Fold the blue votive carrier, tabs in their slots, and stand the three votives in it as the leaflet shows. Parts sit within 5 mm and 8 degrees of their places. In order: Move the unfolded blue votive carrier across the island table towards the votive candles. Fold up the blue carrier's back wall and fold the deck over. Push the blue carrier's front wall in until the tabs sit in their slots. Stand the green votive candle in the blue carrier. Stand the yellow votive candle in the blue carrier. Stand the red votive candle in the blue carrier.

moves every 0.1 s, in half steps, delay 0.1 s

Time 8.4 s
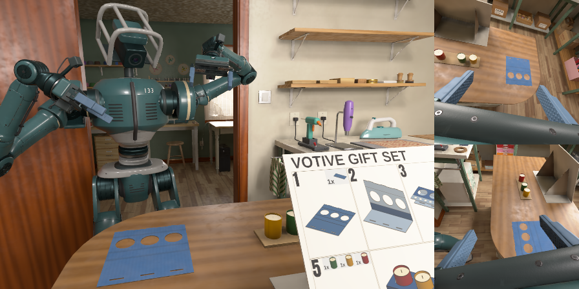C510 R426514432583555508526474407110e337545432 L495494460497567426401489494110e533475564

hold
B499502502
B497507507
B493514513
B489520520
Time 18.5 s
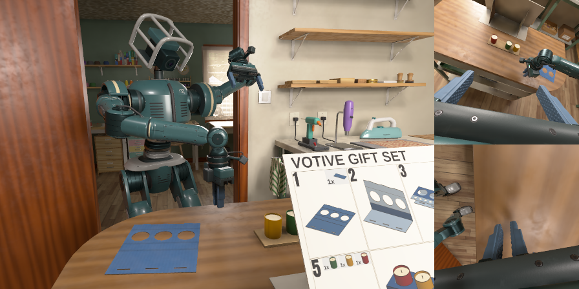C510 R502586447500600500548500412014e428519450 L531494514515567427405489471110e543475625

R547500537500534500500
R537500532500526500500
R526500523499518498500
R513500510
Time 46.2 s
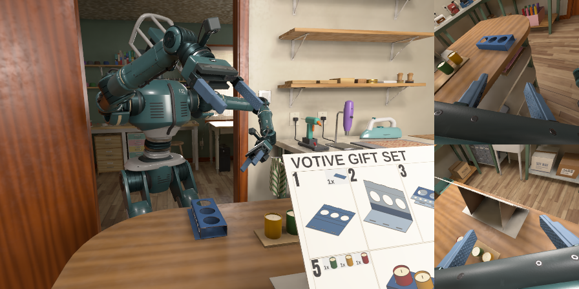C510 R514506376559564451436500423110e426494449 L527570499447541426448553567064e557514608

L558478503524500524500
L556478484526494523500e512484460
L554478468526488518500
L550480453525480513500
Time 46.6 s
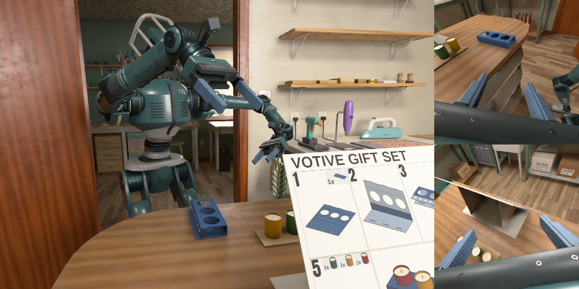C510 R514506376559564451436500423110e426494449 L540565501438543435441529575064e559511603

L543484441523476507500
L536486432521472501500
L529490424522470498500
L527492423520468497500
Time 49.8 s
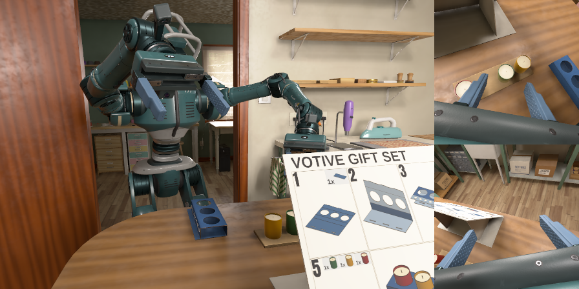C510 R493507351549564441423500436110e418495438 L554558420471575441410500544064e564490524

hold
R500498500
hold
hold
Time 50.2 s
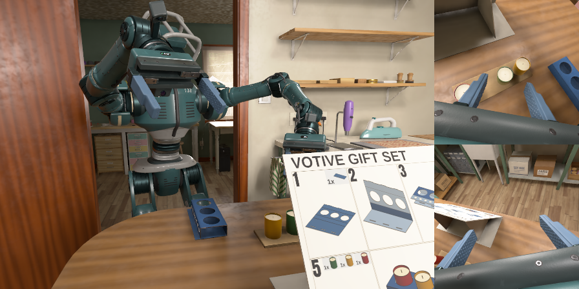C510 R492506352549564441423500436110e418494438 L554557420471575441410500545064e564490524

hold
R486508509 L497518495500502500500
R470520521501500501500 L492542485500504500500
R451534534 L487564475500508500500
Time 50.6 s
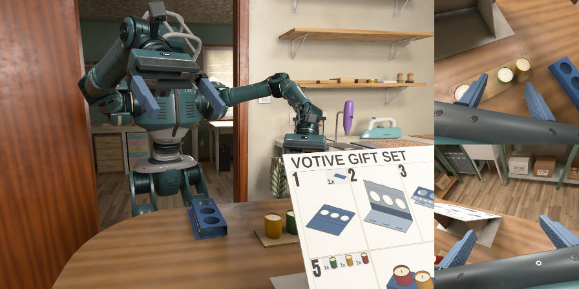C510 R492506352549564441423500436110e415495437 L554558420471575441411500545064e564491523

R440542546503498503500 L484574470500508500500
R432548555 L484568470500506500500
R428550556503498503500 L484550473
R424552558504500504500 L487536475
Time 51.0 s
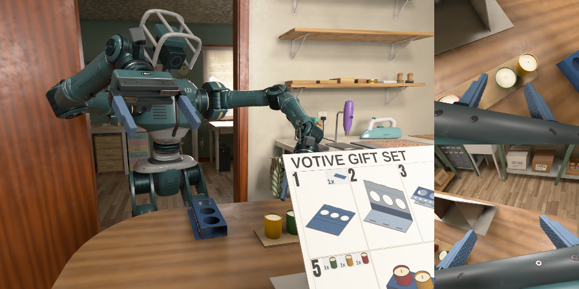C510 R479516362549566442424500436110e394504434 L550573414467575443413500550064e560504515

R427550558506500503500 L487526478500500500475
R428550556506498503500 L492516488
R428552556504498504500 L498506496
R427552558504498504500
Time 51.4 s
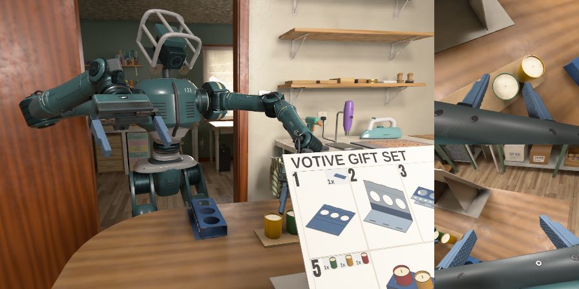C510 R463527374547568444424500435110e372510438 L548580409466575443414500550053e556510510

R427550558504498504500 L500496500
R427550558 L500480500
R427552558503498503500 L500460500
R428550556504498504500 L493438502500500500495
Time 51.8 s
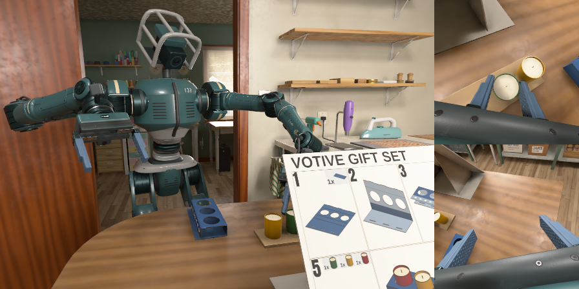C510 R447538387546570446424500435110e354513447 L548578409467575443414500550043e556509510

R428550556504498504500 L487424502
R429548555504500504500 L486432501
R433546550 L487452499e497460506
R448536540504498501500 L493476499
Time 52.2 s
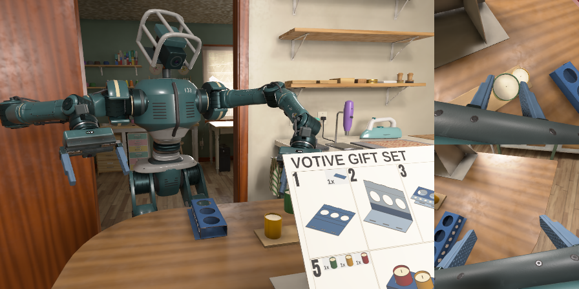C510 R431548399545573448425499434110e339512460 L546564409467575443414500550043e558499512

R465524527
R482514514501500501500 L500500500
hold
hold
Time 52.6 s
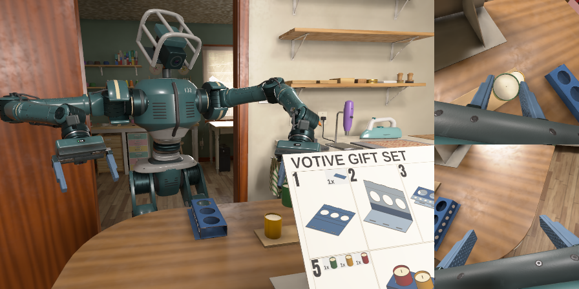C510 R423554406545574450425500434110e332508469 L545561409467575443414500550043e557496512

R500500500
L499500501
L483500507500496500500
L465502515500492500500
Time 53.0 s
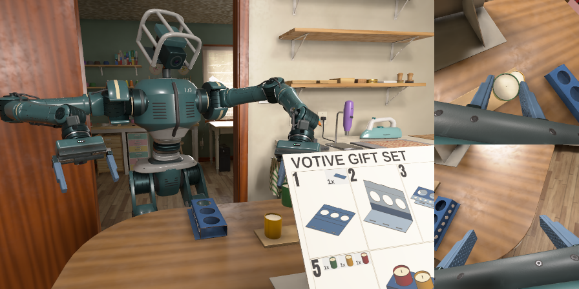C510 R423554406544574450425500434110e332508469 L545561409467575443414500550043e557496512

L442504523500490500500
L424504531500486500500
L411504536500484500500
L413504537500486500500
